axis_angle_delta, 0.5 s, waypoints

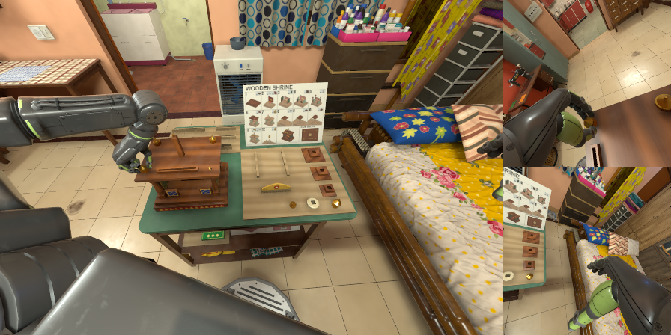R 410 -320 1182, 0 0 -100, 96 -26 0, 96, tips 15 -12 123, 21 106 124, 4 106 125, -13 107 122, -28 104 102. L 328 465 993, 0 0 -100, 60 -80 0, 16, tips 15 -29 124, 24 -59 125, 6 -62 126, -10 -43 56, -22 -42 51. Base. Head 18 50. Camera 95 24 1418, 61 20 -77, 31 -95 0

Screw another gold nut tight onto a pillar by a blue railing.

right position: 0.0 -0.1 0.0; rotation: 0.98 0.17 -0.02 0.1
left position: 0.0 -0.1 -0.9; rotation: 0.06 0.28 0.96 0.1; gripper: 0.1; thumb: 0.1 -1.9 -0.6; index: -0.2 0.8 -0.2; middle: 0.0 1.1 -0.5; ring: -0.1 0.1 0.0; little: 0.1 0.1 0.0
base: 0.0 0.0 0.0
